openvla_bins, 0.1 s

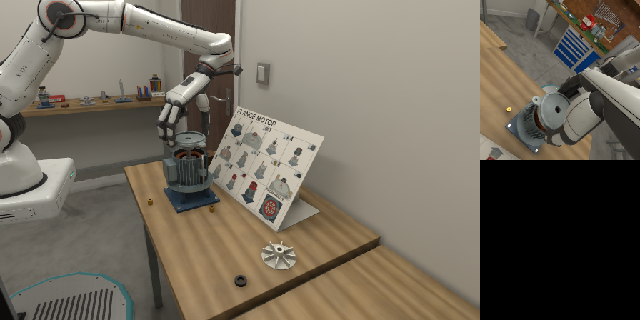R -162 -76 871, -3 91 41, -75 25 -61, 105, tips 21 6 177, 34 132 178, 9 132 178, -15 61 79, -31 59 73. Base. Camera 512, 3 -91 -41

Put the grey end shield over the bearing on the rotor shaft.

128 130 129 128 128 128 168 128 128 128 128 128 128 128 128 128 128 128 128 128 128 128 128 128 128
